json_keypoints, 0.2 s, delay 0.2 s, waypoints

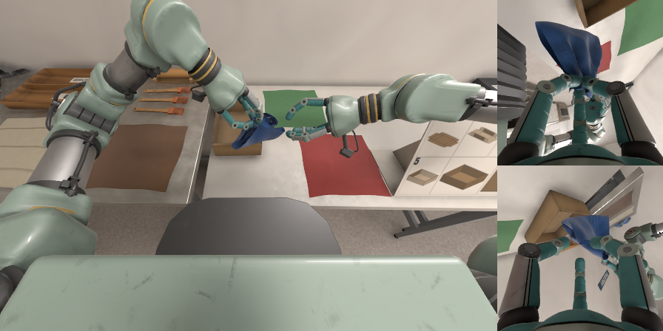R 425 -122 992, 25 80 -54, -27 60 76, 37, tips 0 -27 147, 23 13 146, -23 13 147. L 422 -15 1019, 6 -57 -82, 99 13 -2, 3, tips 0 10 146, 9 -2 145, -7 -5 147. Base. Head 0 57. Camera 95 -1 1311, 54 0 -84, 0 -100 0
{"right": {"points": [395.2, -218.3, 1057.1, 433.1, -139.3, 970.3, 417.7, -105.1, 1013.5], "thumb": [0.0, -26.8, 146.5], "index": [22.7, 13.3, 146.3], "middle": [-23.0, 13.2, 146.8]}, "left": {"points": [414.2, 53.8, 1117.3, 432.9, -13.3, 1019.0, 410.5, -16.2, 1019.3], "thumb": [0.0, 10.2, 146.4], "index": [9.0, -2.2, 145.0], "middle": [-6.6, -5.0, 147.2]}, "base": [0.0, 0.0, 0.000], "head": [-0.001, 0.994]}

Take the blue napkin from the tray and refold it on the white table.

{"right": {"points": [401.1, -197.3, 1041.2, 438.3, -118.2, 954.1, 423.2, -83.9, 997.9], "thumb": [0.0, -26.8, 146.9], "index": [23.3, 13.8, 146.3], "middle": [-23.5, 13.4, 147.0]}, "left": {"points": [413.8, 53.4, 1117.8, 431.3, -13.8, 1019.4, 411.5, -16.3, 1019.6], "thumb": [0.0, -1.7, 140.1], "index": [-6.1, 3.6, 136.5], "middle": [10.5, 6.2, 135.4]}, "base": [-0.5, -0.2, 0.000]}
